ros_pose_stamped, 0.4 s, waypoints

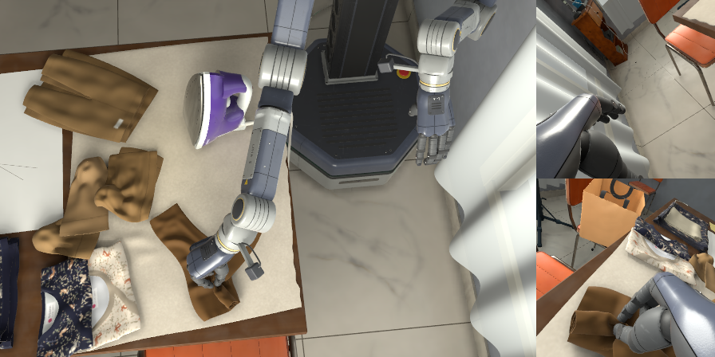R 689 -477 28, 25 4 -97, 19 -98 1, 0, tips 15 36 124, 17 52 125, 6 45 63, -10 43 56, -22 42 51. L 428 -4 119, 0 0 -100, -100 0 0, 96, tips 15 12 123, 21 -106 124, 4 -106 125, -13 -107 122, -28 -104 102. Camera 946 -378 1320, -35 3 -94, 9 100 0
right_pose: {position: {x: 0.6888, y: -0.4770, z: 0.0279}, orientation: {x: -0.987, y: -0.096, z: -0.126, w: 0.006}}
right_gripper: {position: 0.0000}
right_thumb: {thumb_x: 0.0150, thumb_y: 0.0365, thumb_z: 0.1244}
right_index: {index_x: 0.0166, index_y: 0.0517, index_z: 0.1251}
right_middle: {middle_x: 0.0065, middle_y: 0.0449, middle_z: 0.0634}
right_ring: {ring_x: -0.0097, ring_y: 0.0426, ring_z: 0.0563}
right_little: {little_x: -0.0219, little_y: 0.0415, little_z: 0.0514}
left_pose: {position: {x: 0.4278, y: -0.0044, z: 0.1189}, orientation: {x: 0.707, y: -0.707, z: -0.001, w: 0.000}}
left_gripper: {position: 0.0960}
left_thumb: {thumb_x: 0.0150, thumb_y: 0.0120, thumb_z: 0.1231}
left_index: {index_x: 0.0211, index_y: -0.1057, index_z: 0.1242}
left_middle: {middle_x: 0.0040, middle_y: -0.1062, middle_z: 0.1253}
left_ring: {ring_x: -0.0126, ring_y: -0.1069, ring_z: 0.1215}
left_little: {little_x: -0.0282, little_y: -0.1044, little_z: 0.1022}

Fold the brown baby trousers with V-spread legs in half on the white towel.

right_pose: {position: {x: 0.6883, y: -0.4768, z: 0.0273}, orientation: {x: -0.987, y: -0.096, z: -0.126, w: 0.006}}
right_gripper: {position: 0.0161}
right_thumb: {thumb_x: 0.0152, thumb_y: 0.0252, thumb_z: 0.1241}
right_index: {index_x: 0.0146, index_y: 0.0683, index_z: 0.1251}
right_middle: {middle_x: 0.0065, middle_y: 0.0438, middle_z: 0.0702}
right_ring: {ring_x: -0.0097, ring_y: 0.0400, ring_z: 0.0660}
right_little: {little_x: -0.0208, little_y: 0.0395, little_z: 0.0582}
left_pose: {position: {x: 0.4279, y: -0.0045, z: 0.1188}, orientation: {x: 0.707, y: -0.707, z: -0.001, w: 0.000}}
